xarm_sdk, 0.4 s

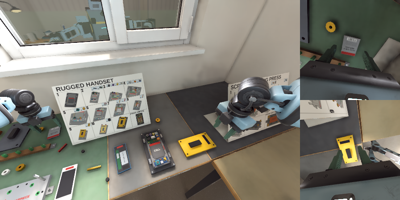R 434 -324 136, 0 0 -100, -97 -25 0, 48. L 549 515 50, 0 0 -100, 39 -92 0, 81. Base. Head -3 41. Camera 191 -4 536, 75 -4 -66, -5 -100 0
right.set_servo_cartesian([433.5, -324.4, 135.6, -179.8, 0.1, -75.4])
right.set_gripper_position(369)
left.set_servo_cartesian([548.9, 514.9, 49.6, -179.8, -0.1, 23.2])
left.set_gripper_position(625)
base.move(0.0, 0.0, 0.0)
head.move(-2.9, 41.2)

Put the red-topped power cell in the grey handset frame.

right.set_servo_cartesian([433.3, -324.5, 135.4, -179.8, 0.1, -75.4])
left.set_servo_cartesian([547.9, 514.0, 20.6, -179.8, -0.1, 23.2])
left.set_gripper_position(494)
base.move(0.1, 0.0, 0.0)
